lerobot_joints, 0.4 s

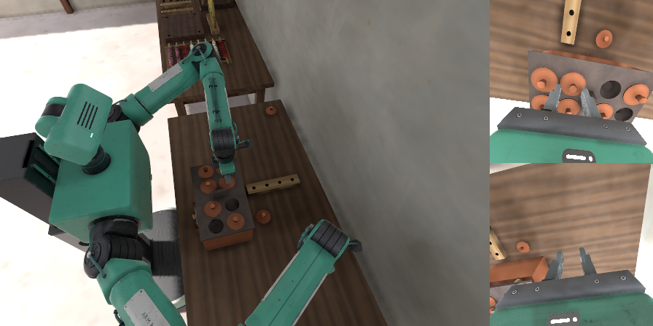R joints 121 55 -115 94 -73 90 -144, 603 -371 998, 0 0 -100, -1 -100 0, 32. L joints 111 20 -95 116 108 -83 94, 426 -1 973, 0 0 -100, -1 -100 0, 40. Torso joints 524. Base. Camera 373 -503 1788, 13 55 -83, 97 -24 0
{"right_j1.pos": 120.9, "right_j2.pos": 54.9, "right_j3.pos": -114.7, "right_j4.pos": 93.7, "right_j5.pos": -72.9, "right_j6.pos": 89.9, "right_j7.pos": -144.4, "right_grip.pos": 29, "left_j1.pos": 110.9, "left_j2.pos": 20.3, "left_j3.pos": -95.4, "left_j4.pos": 116.2, "left_j5.pos": 108.4, "left_j6.pos": -83.2, "left_j7.pos": 93.5, "left_grip.pos": 37, "t1.pos": 524.1, "forward.pos": 0.0, "left.pos": 0.0, "turn_left.pos": 0.0}

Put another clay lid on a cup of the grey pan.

{"right_j1.pos": 120.9, "right_j2.pos": 54.9, "right_j3.pos": -114.7, "right_j4.pos": 93.7, "right_j5.pos": -72.8, "right_j6.pos": 90.0, "right_j7.pos": -144.4, "right_grip.pos": 29, "left_j1.pos": 111.0, "left_j2.pos": 29.7, "left_j3.pos": -98.0, "left_j4.pos": 116.2, "left_j5.pos": 105.7, "left_j6.pos": -83.8, "left_j7.pos": 84.2, "left_grip.pos": 37, "t1.pos": 523.5, "forward.pos": -0.1, "left.pos": 0.0, "turn_left.pos": 0.0}
